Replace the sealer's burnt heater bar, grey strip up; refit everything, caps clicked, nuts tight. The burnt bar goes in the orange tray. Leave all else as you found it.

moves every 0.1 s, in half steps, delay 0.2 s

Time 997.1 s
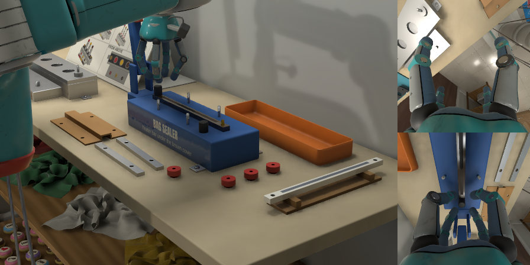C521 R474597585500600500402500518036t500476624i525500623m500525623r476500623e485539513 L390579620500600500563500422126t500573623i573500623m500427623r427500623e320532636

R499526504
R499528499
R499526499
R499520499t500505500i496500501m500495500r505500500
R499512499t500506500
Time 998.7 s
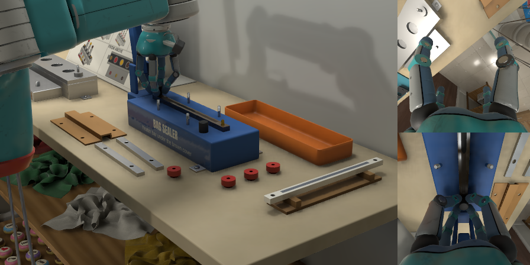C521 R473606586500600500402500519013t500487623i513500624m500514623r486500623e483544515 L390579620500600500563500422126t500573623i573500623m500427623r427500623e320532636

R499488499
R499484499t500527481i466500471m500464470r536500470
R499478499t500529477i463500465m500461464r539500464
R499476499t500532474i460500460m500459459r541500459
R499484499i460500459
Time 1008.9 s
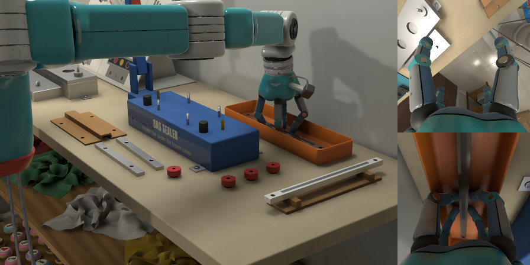C521 R537622566509599506403507521030t500479622i523500622m500523622r479500622e494556503 L390579620500600500563500422126t500573623i573500623m500427623r427500623e320532636

R496432496t500498501i498500501r499500501
R499416483500498500500i499500500
R503414463499498501500m500500501
R510426437t500498500i502500500m500502501r497500501
R516450415497498503500t500498500
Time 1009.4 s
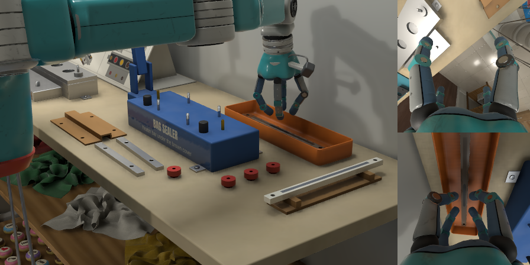C521 R537608563509599506402507521031t500477623i522500623m500522622r478500623e500546495 L390579620500600500563500422126t500573623i573500623m500427623r427500623e320532636

R518472401496498504500
R519488397
R519494394498500506500i501500500
R520496392498500506500
R520498392496498504500
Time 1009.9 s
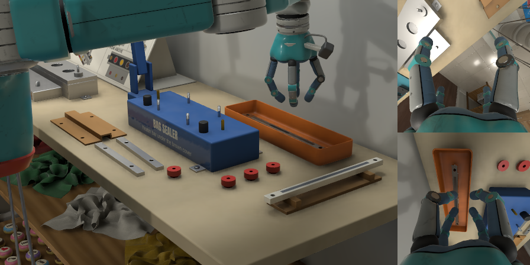C521 R542599537505600503402505520035t500475623i524500623m500524623r475500623e508540470 L390579620500600500563500422126t500573623i573500623m500427623r427500623e320532636

R519498394496498504500
R519502397
R519508402497500503500
R515526417497500503500e495502445
R511548443499498504500e495510463
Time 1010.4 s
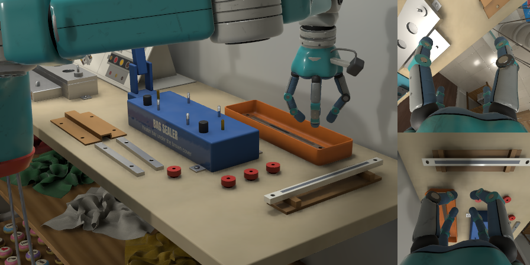C521 R547599511502600501402502519035t500475623i525500623m500524623r475500623e509539447 L390579620500600500563500422126t500573623i573500623m500427623r427500623e320532636

R507554468
R502544486
R500522497
R499508499
R499500499
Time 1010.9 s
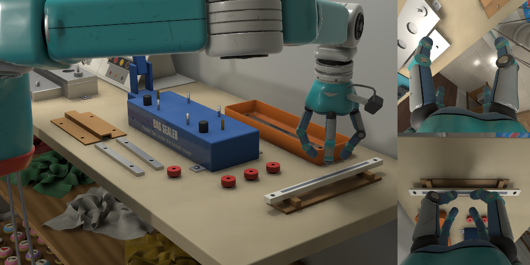C521 R549611500500600500402500518035t500475623i525500623m500524623r475500623e509542442 L390579620500600500563500422126t500573623i573500623m500427623r427500623e320532636

hold
hold
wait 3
R499504499
R497512497
R498524496
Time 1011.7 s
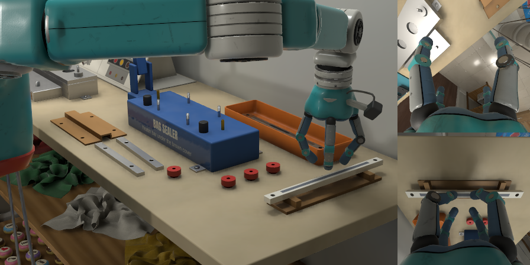C521 R549612500500600500402500518035t500475623i525500623m500524623r475500623e509542442 L390579620500600500563500422126t500573623i573500623m500427623r427500623e320532636

R498530496
R499524499
R499516499t500504500i496500500m500496500r505500500
R499508499t500505500m500495500
R499502499t500505500i496500500m500495500r506500500
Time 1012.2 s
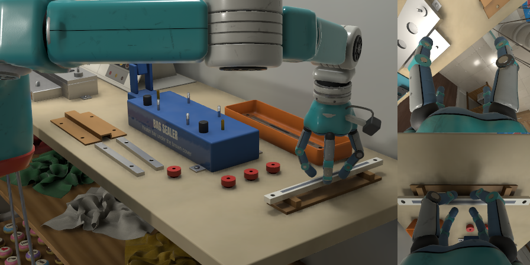C521 R549619500500600500402500518032t500477623i523500623m500523623r477500623e509545443 L390579620500600500563500422126t500573623i573500623m500427623r427500623e320532636

Rt500505500i495500500m500495500r506500500
Rt500505500m500495500r506500500
Rt500500499i495500500m500497500r501500500
Rt500504498i496500498m500494497r506500497
Rt500510495i487500493m500485492r515500492
Rt500517492i479500488m500478487r524500487
R499494499t500517491i477500487m500476486r525500486
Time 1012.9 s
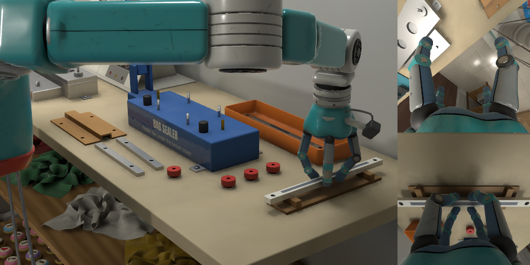C521 R549619500500600500402500518024t500481623i519500623m500518623r482500624e509546443 L390579620500600500563500422126t500573623i573500623m500427623r427500623e320532636

R499484499m500477487
R499466501500498500500m500478487r523500486
R493440507500482500500
R484420515500462500500
R464418535500448500500
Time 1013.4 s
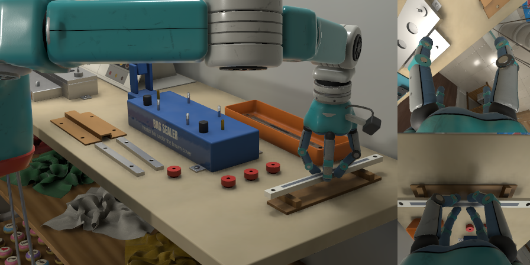C521 R548615500500600500401500516020t500483622i517500622m500517622r484500623e509543442 L390579620500600500563500422126t500573623i573500623m500427623r427500623e320532636

R443432556500440500500
R428460572500442500500
R424480580500446500500
R422492583500450500500
R420496581500452500500e503498564
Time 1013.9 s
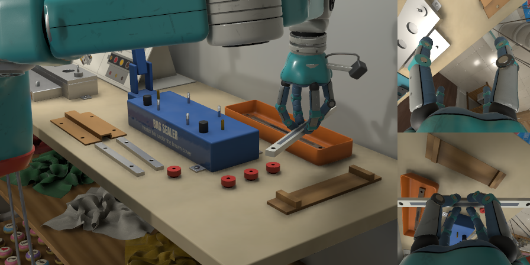C521 R536599514500600500405500468020t500483622i517500622m500517622r484500623e509538449 L390579620500600500563500422126t500573623i573500623m500427623r427500623e320532636

R420498581500452500500
R420498581500452500500
R420496581501452501500
R420496581501452501500
R420498581501452501500
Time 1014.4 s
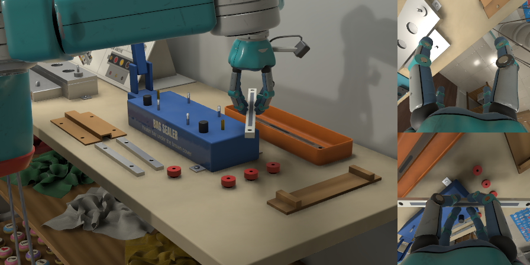C521 R513599538500600499432500426020t500483622i517500622m500517622r484500623e509538467 L390579620500600500563500422126t500573623i573500623m500427623r427500623e320532636

R421498580501454499500
R427500574501454499500
R436504566500456500500
R456510544501466501500
R476512524501476501500
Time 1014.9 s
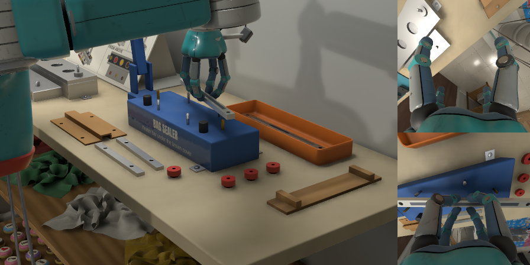C521 R495600557500600499466500406020t500483622i517500622m500517622r484500623e503540488 L390579620500600500563500422126t500573623i573500623m500427623r427500623e320532636

R491508508500486500500
hold
hold
hold
hold
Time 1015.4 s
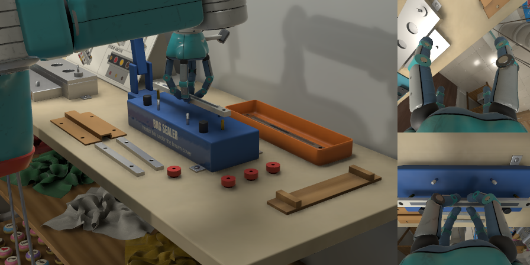C521 R490602563500600499482499402020t500483622i517500622m500517622r484500623e501542492 L390579620500600500563500422126t500573623i573500623m500427623r427500623e320532636

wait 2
R497498497
hold
R497502497
R497504497
R497506497
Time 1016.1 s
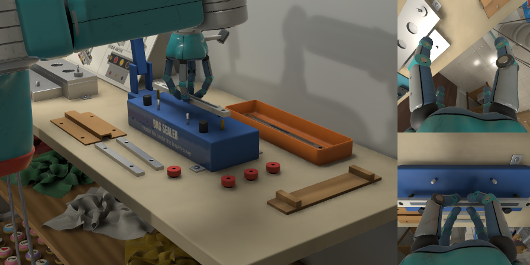C521 R490602562500600499481500402020t500483622i517500622m500516622r484500623e501542492 L390579620500600500563500422126t500573623i573500623m500427623r427500623e320532636

R499508499
R499508499
R499508499
R499508499
R499508499t500516491i479499488m500478488r523499486
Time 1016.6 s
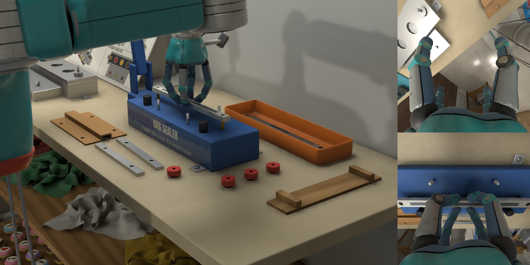C521 R490605562500600499481499402020t500483622i517500622m500517622r484500623e501544492 L390579620500600500563500422126t500573623i573500623m500427623r427500623e320532636

R500506500i479499488r523499486
R500506500i479499488r523499486
R499506499i478499488r523499486
R499506499i478499488r523499486
R499504499i478499487r523499486
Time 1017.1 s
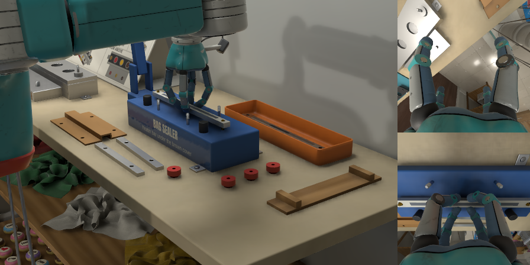C521 R490608562500600499481499402020t500483622i517500622m500516622r484500623e501545492 L390579620500600500563500422126t500573623i573500623m500427623r427500623e320532636

Ri478499487r523499486
R499498499i478499487r523499486
Ri478498487r523499486
Ri478498487r523498486
Rt500508496i488499495m500488495r512499494
Rt500501500i499500500m500499500r501500500
R499494499t500498500i501500500m500501500r499500500
R499492499t500497500i503500500m500503500r498500500
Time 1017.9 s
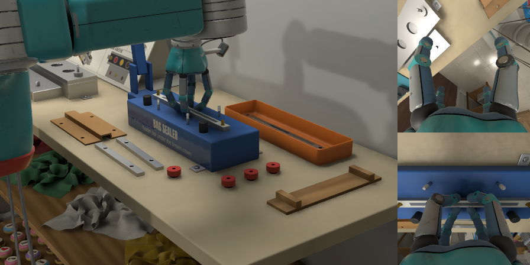C521 R489609562500600499481499402021t500482623i518500623m500517623r483500623e501546492 L390579620500600500563500422126t500573623i573500623m500427623r427500623e320532636

R500486500i503500499r498500499
R500476500m500502499
R497468500500516500500t500499499r498500499
R493462502500540500500t500499500m500502500r497500500
R482468511500568500500i500500501r498500501
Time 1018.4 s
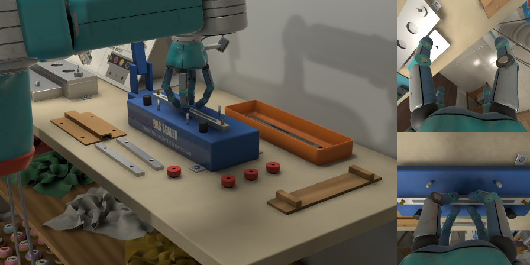C521 R489605562500600499477499403027t500479623i521500622m500520622r480500622e501543492 L390579620500600500563500422126t500573623i573500623m500427623r427500623e320532636

R463476524500592500500i500500501
R447486536500606500500
R440494541500612500500
R439498542500610500500t500499500i501500500e465490552
R440500541499604499500
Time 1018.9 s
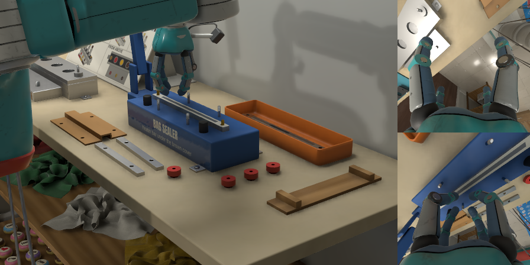C521 R478600571500600500408500461030t500478623i522500623m500522623r478500623e496540499 L390579620500600500563500422126t500573623i573500623m500427623r427500623e320532636

R448498534500588500500
R463496524500562500500
R481496513500534500500
R492498503500514500500
R497498500
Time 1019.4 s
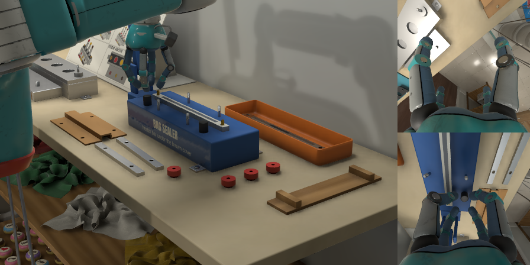C521 R468600578500600500401500517030t500478623i522500623m500522623r478500623e489538509 L390579620500600500563500422126t500573623i573500623m500427623r427500623e320532636

hold
hold
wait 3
R499504499
R499512499
R499522499
